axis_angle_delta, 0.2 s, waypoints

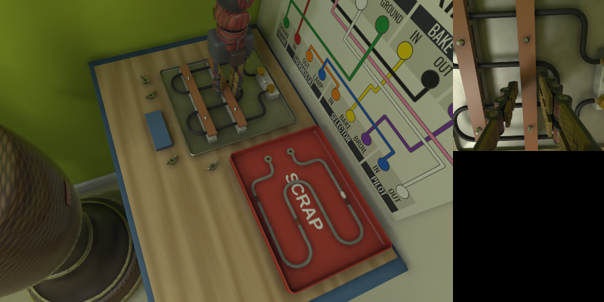R 653 142 59, 1 0 -100, 100 8 1, 31. Camera 473 -305 651, 19 41 -89, 95 -30 7

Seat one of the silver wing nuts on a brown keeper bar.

position: -0.2 0.1 2.2; rotation: -0.01 0.01 1.00 2.0
